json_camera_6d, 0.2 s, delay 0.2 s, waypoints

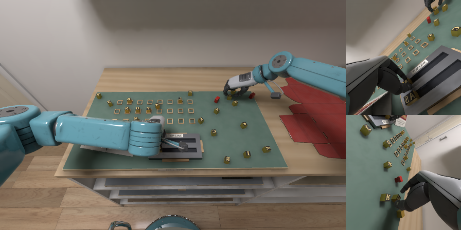R 261 -92 665, 7 36 93, -98 -16 13, 14, tips 15 26 125, 16 68 126, 6 43 74. L -46 83 539, 0 61 80, 2 80 -61, 5, tips 16 -31 125, 16 -59 126, 6 -44 65. Base. Head 0 52. Camera 520, 0 -62 -78
{"right": {"position": [0.261, -0.092, 0.665], "rotation": [-0.201, 0.920, -0.337, -0.977, -0.165, 0.134], "gripper": 0.014, "thumb": [0.015, 0.026, 0.125], "index": [0.016, 0.068, 0.126], "middle": [0.006, 0.043, 0.074]}, "left": {"position": [-0.046, 0.083, 0.539], "rotation": [1.000, -0.019, 0.014, 0.024, 0.795, -0.606], "gripper": 0.005, "thumb": [0.016, -0.031, 0.125], "index": [0.016, -0.059, 0.126], "middle": [0.006, -0.044, 0.065]}, "base": [0.000, 0.000, 0.000], "head": [-0.002, 0.900]}

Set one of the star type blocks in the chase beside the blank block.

{"right": {"position": [0.261, -0.088, 0.683], "rotation": [-0.212, 0.918, -0.336, -0.975, -0.173, 0.142], "gripper": 0.000, "thumb": [0.015, 0.036, 0.124], "index": [0.016, 0.058, 0.125], "middle": [0.006, 0.043, 0.074]}, "left": {"position": [-0.046, 0.081, 0.538], "rotation": [1.000, -0.021, 0.011, 0.024, 0.787, -0.617], "gripper": 0.010, "thumb": [0.016, -0.027, 0.125], "index": [0.016, -0.062, 0.126], "middle": [0.006, -0.044, 0.065]}, "base": [0.000, 0.000, 0.000], "head": [-0.005, 0.900]}
